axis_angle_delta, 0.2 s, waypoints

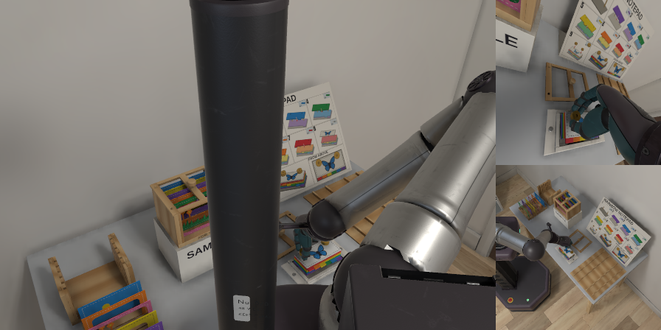R 440 78 52, 0 0 -100, 98 20 0, 17, tips 15 30 124, 24 62 126, 6 63 126, -10 41 66, -21 39 59. Base. Camera -286 121 811, 81 10 -57, 12 -99 -1

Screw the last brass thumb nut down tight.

position: -0.1 0.0 -0.3; rotation: 0.00 0.00 -1.00 17.4; gripper: 0.0; thumb: 0.2 1.1 -0.3; index: -0.1 -0.6 -0.2; middle: -0.1 -0.7 -0.3; ring: 0.0 0.0 -0.3; little: 0.0 0.0 -0.2
base: 0.0 0.0 0.0
